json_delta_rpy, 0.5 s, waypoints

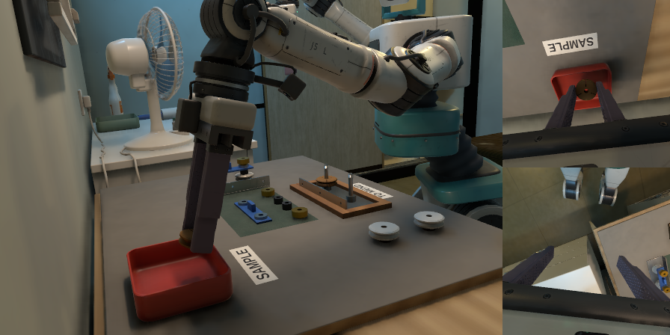R 372 8 253, 0 0 -100, 0 100 0, 128. L 448 750 81, 24 13 -96, -49 87 0, 41. Base. Camera 295 1189 273, 17 -95 -24, -98 -16 -8

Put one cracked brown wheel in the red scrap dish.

{"right": {"position": {"x": -0.1, "y": 0.2, "z": -0.1}}, "left": {"position": {"x": 0.3, "y": -2.0, "z": -16.0}, "rotation": {"roll": -0.9, "pitch": 1.3, "yaw": 0.2}, "grip": 0.01}, "base": {"forward": -0.5, "left": 0.0, "turn_left": 0.0}}
